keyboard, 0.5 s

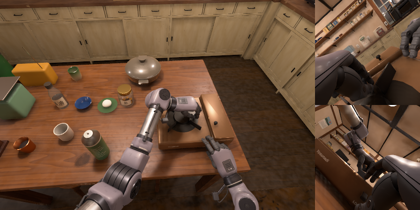R 216 632 272, -19 53 83, -30 -84 46, 59, tips 15 10 124, 24 83 125, 5 84 125, -11 40 66, -27 38 60. L 179 599 408, 50 87 4, -86 50 -6, 0, tips 15 -41 123, 21 -51 125, 5 -49 125, -12 -41 60, -27 -39 54. Base. Head 14 52. Camera 1406, 0 78 62, 100 0 0

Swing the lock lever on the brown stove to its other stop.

R> a1 w7 x1 thumb 1 2 0 index 0 -1 0 middle 0 -2 0 L> f4 w1 thumb 5 -31 -18 index -2 17 -8 middle 0 16 -10 ring 0 -2 -1 little 0 -1 -1
